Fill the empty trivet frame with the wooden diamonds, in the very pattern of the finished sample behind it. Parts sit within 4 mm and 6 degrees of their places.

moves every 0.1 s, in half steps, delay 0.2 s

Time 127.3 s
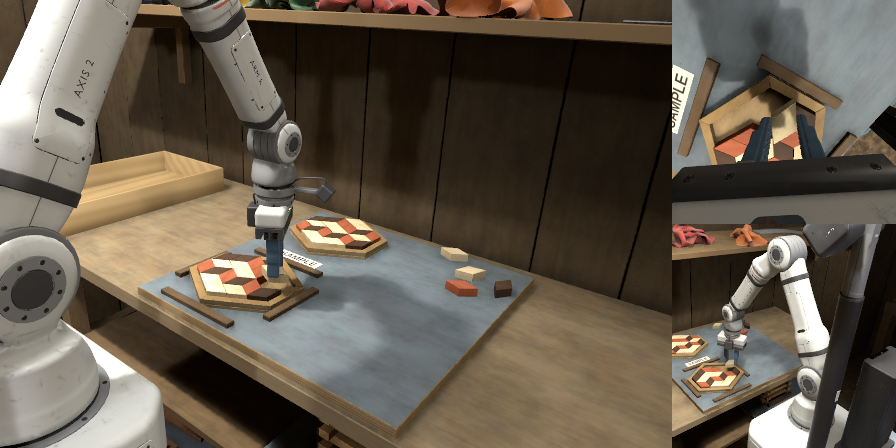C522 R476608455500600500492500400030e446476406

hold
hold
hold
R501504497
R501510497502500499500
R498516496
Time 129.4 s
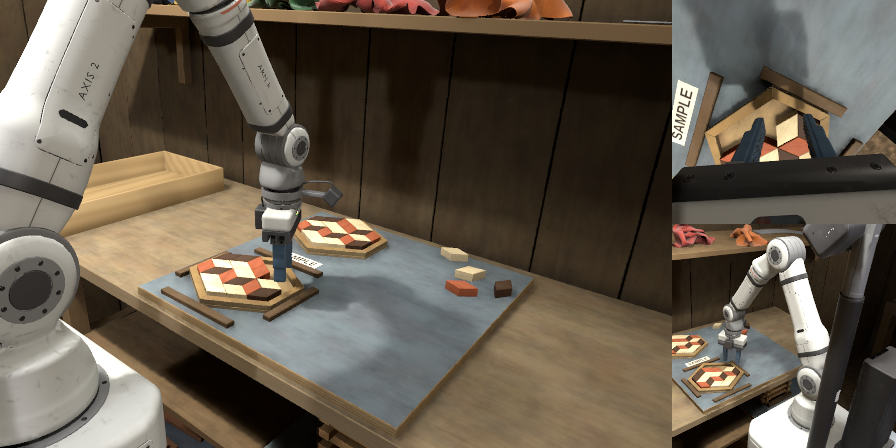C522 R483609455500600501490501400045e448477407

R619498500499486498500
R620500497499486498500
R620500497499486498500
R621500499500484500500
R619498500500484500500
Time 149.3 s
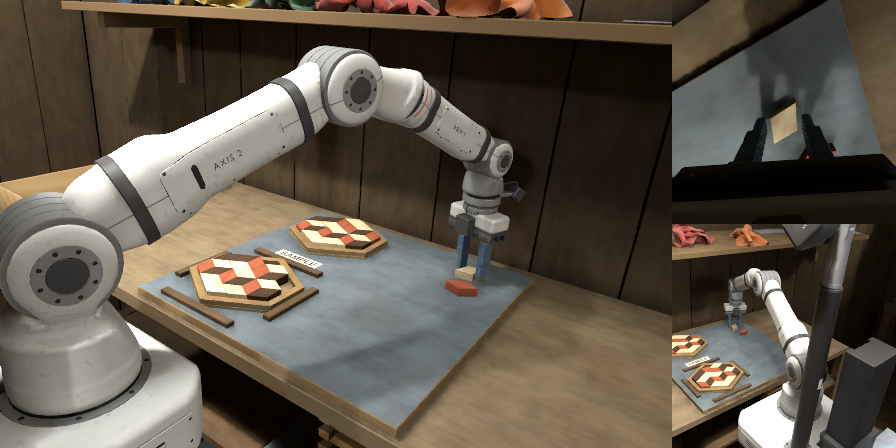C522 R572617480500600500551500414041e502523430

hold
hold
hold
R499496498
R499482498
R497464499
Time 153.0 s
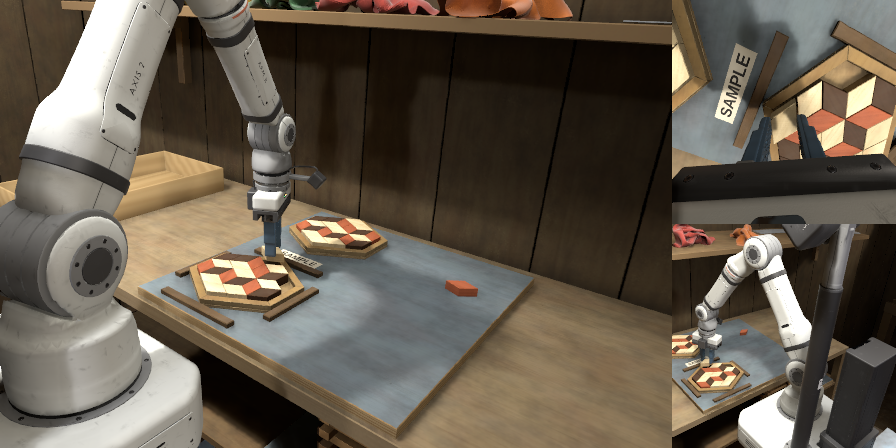C522 R473610479500600500487500401030e449479425

R497518499500500500510
R498510501500500500507
R500504500
hold
R500498500500500500507
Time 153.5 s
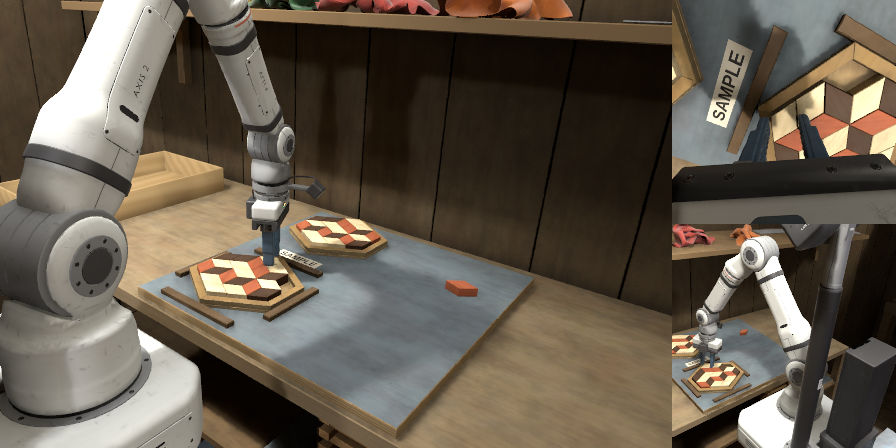C522 R473614479500600500488500401034e450481428

R500488500
R503478501
R513474499
R529478495500498500500
R553486491
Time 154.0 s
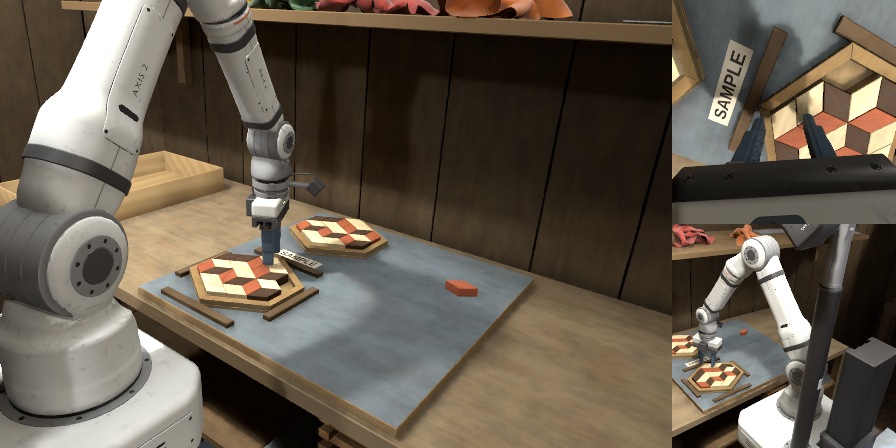C522 R473612479500600500488500401044e450480426

R576492487500496500500
R594496485500494500500
R604498482499494498500
R607500483499494498500
R609500483499494498500
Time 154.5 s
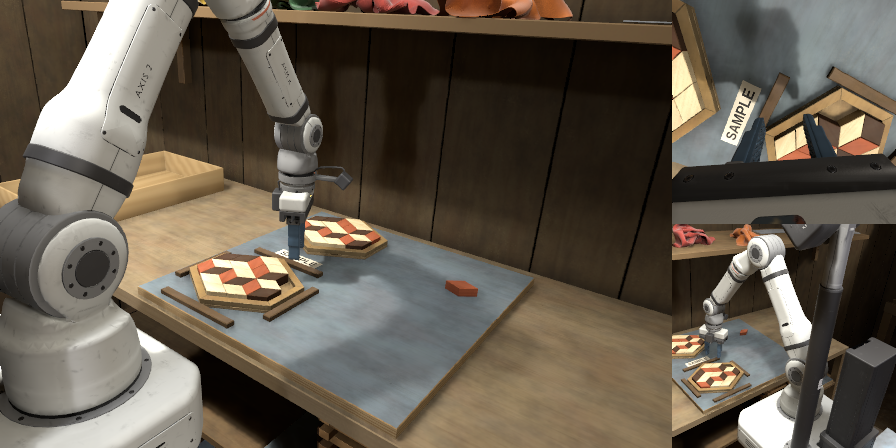C522 R488609476499600500491500400044e456480424

R609500483500494500500
R609500483
R607500483500494500500
R607500483499494498500
R607500483501494497500
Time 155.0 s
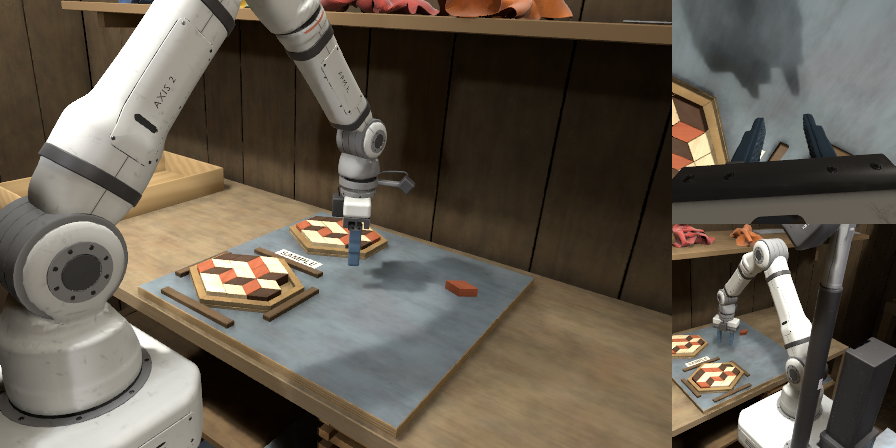C522 R515609472499600500495500400044e470486422

R607500483501494497500
R607498483499494498500
R607500483499494498500
R598504483500496500500
R587508484500496500500
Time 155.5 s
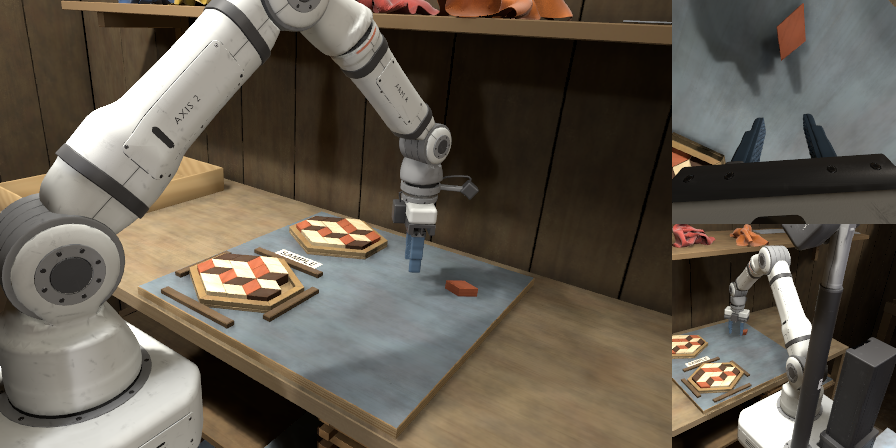C522 R543609468500600500501500400044e484495421

R567514489
R546518494499496498500
R522514496
hold
R500500500
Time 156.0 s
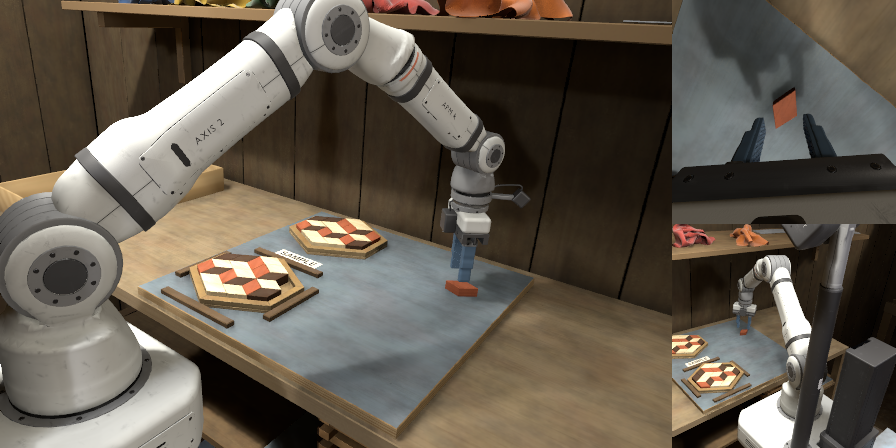C522 R563611465499600500504500400044e496505421

hold
R498502501
R498514501
R499524498502502499496
R500524500
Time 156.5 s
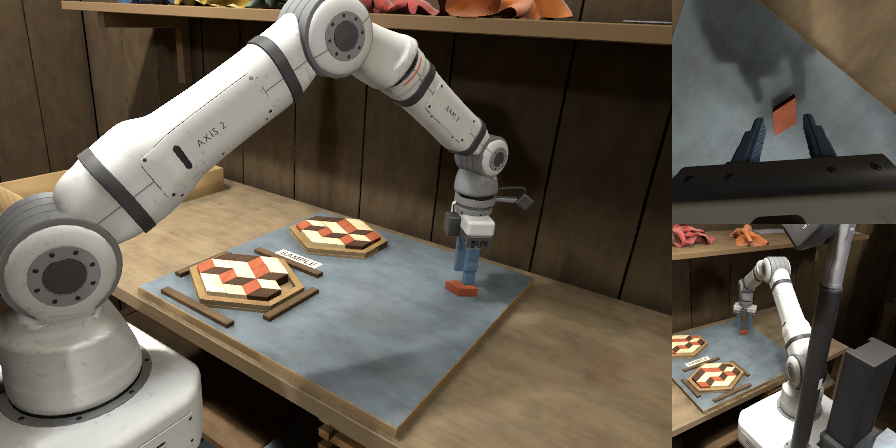C522 R564612465500600500505500400044e496506421

R500516500
hold
hold
hold
R500500500500500500460
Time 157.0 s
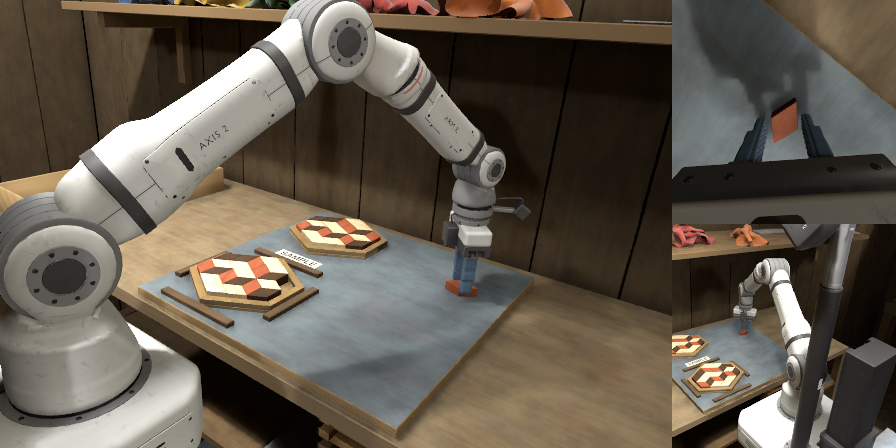C522 R563617465500600500504500400040e497508422

hold
hold
hold
hold
hold
R499490498
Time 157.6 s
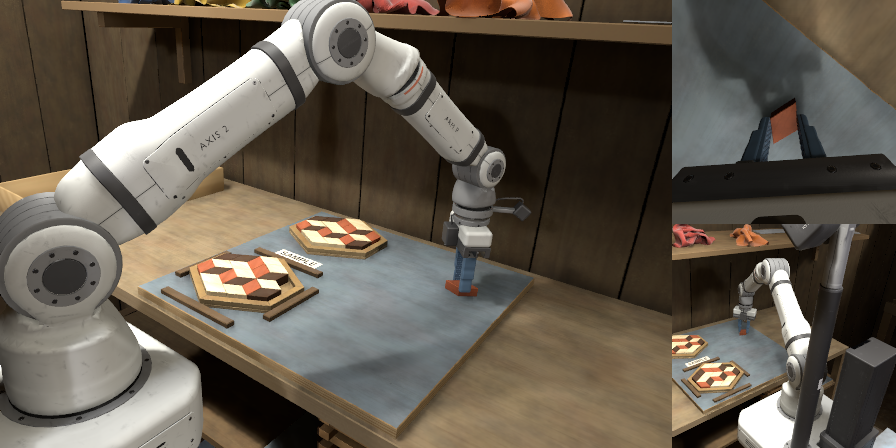C522 R563617465500600500504500400030e497508422

R499472498
R496458500500494500500
R488454499500482500500
R475464498500472500500
R461476496500466500500
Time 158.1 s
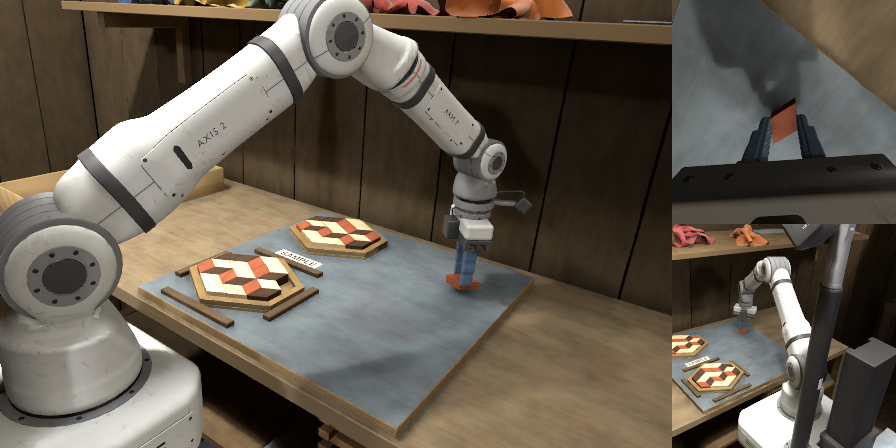C522 R563612465500600500505500400030e496506421

R449488495498462501500
R440494495498460501500
R436498495500460500500
R434500495500460500500
R436500495500460500500
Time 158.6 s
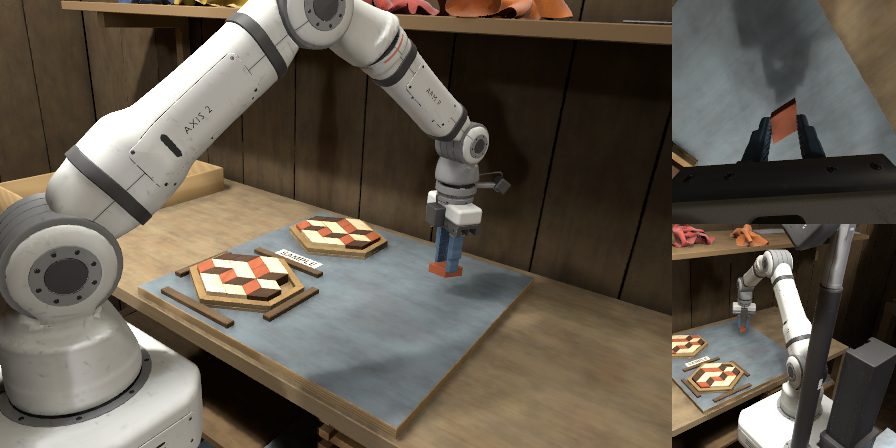C522 R553607464500600500535500406030e489497419

R436500495500460500500
R434498495500460500500
R433498494498460501500
R434500495498458501500
R436500495501460502500
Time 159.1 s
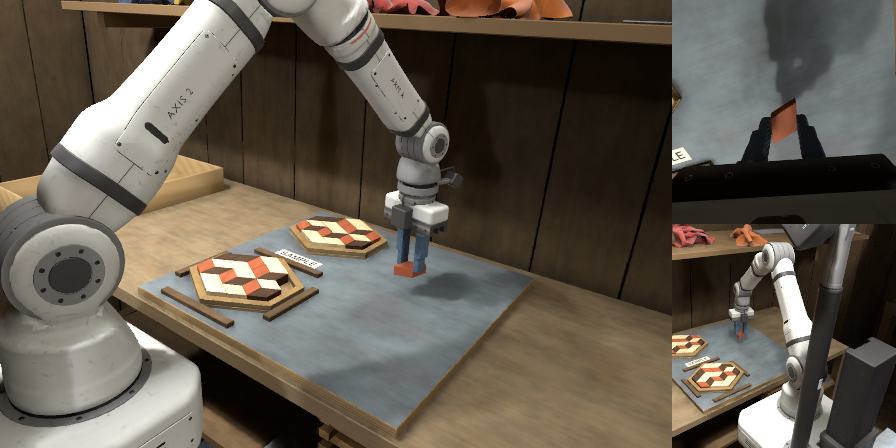C522 R536607462501600501565500424030e480489418

R436500495501460502500
R435500493500460500500
R436500495500460500500
R434500495500460500500
R436498495500460500500
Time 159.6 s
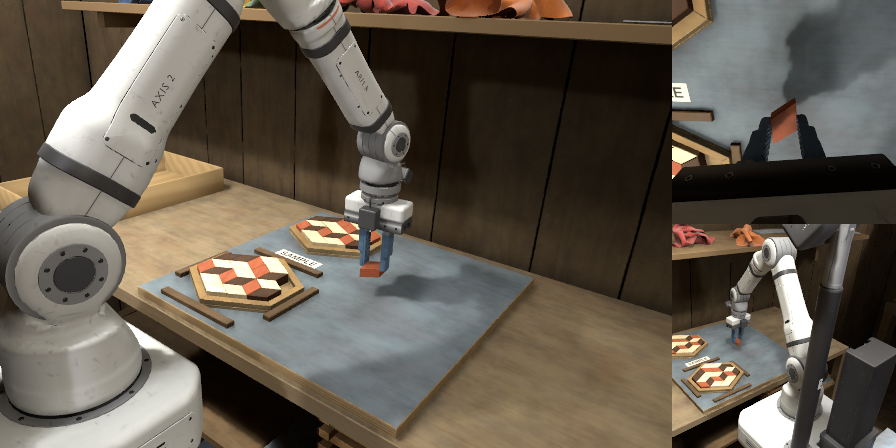C522 R520607461500600501588500453030e471483416

R434498495500460500500
R434500495500460500500
R436500495500460500500
R436500495498460501500
R436498495498460501500
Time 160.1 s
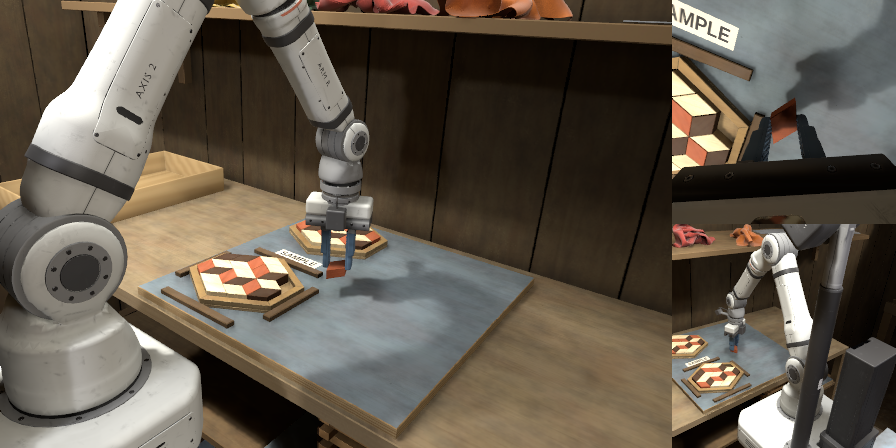C522 R503607460500600501599500486030e462478414

R438500496500460500500
R443502496500460500500
R452508496501462502500
R466512498501468502500
R479510499500478500500
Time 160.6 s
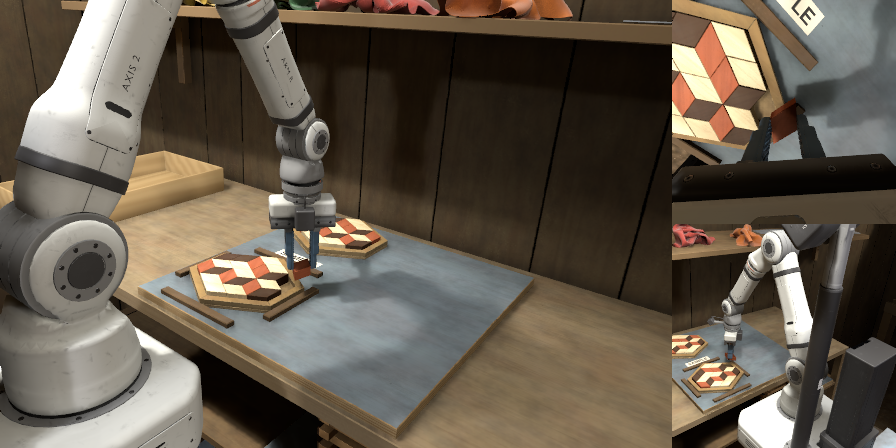C522 R488607459500600500598500519030e454474413

R490504498500488500500
hold
hold
hold
R501506502
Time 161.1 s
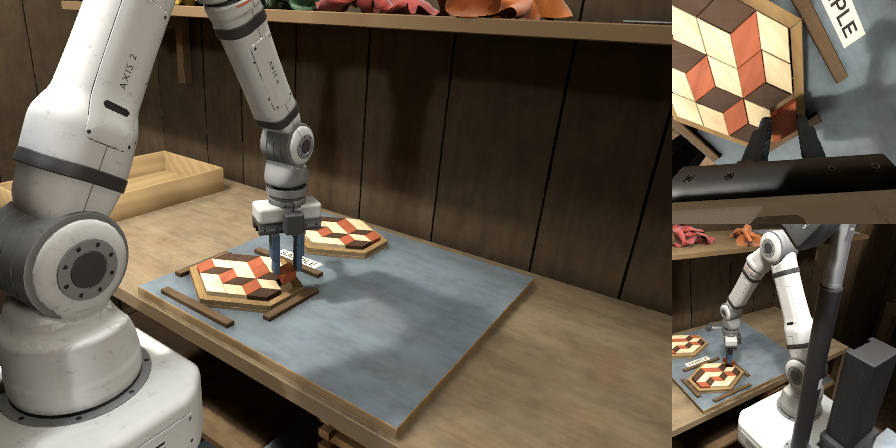C522 R482609458500600500592500539030e452474413

R498512501
R496518502
R494518501
R496518500
R497516499499500498510
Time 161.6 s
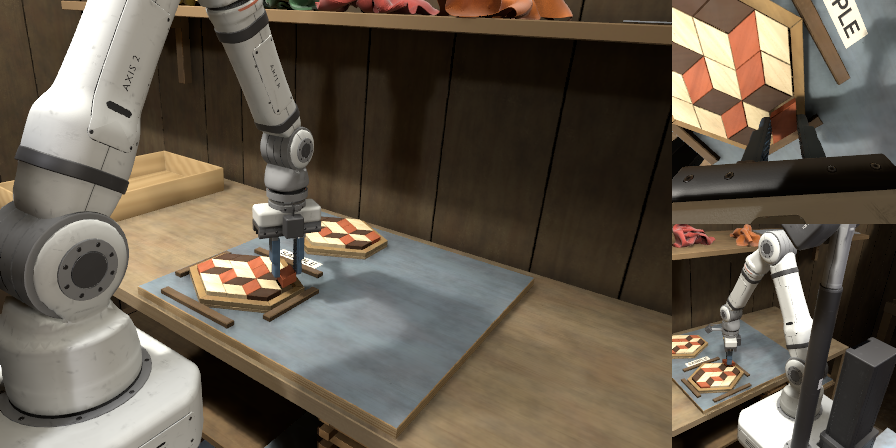C522 R482611458500600500592500539030e453475415

R500510500500500500507
hold
hold
R499496498500500500507
R500484500
